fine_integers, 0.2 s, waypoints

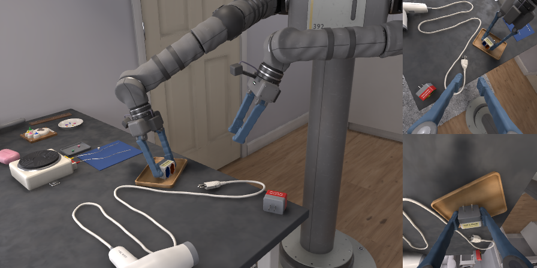R 622 -399 29, 6 36 -93, -99 14 -1, 48. L 589 -181 154, 19 -42 -89, -85 -52 7, 38. Camera 1461 108 545, -84 -38 -39, -39 92 -5
62230,-39886,2888,-18651,21423,3402,4819,58924,-18125,15389,24522,-13529,5461,3834

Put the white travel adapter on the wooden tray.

62230,-39885,2788,-18654,21414,3381,6534,58926,-18118,15383,24522,-13528,5458,3834
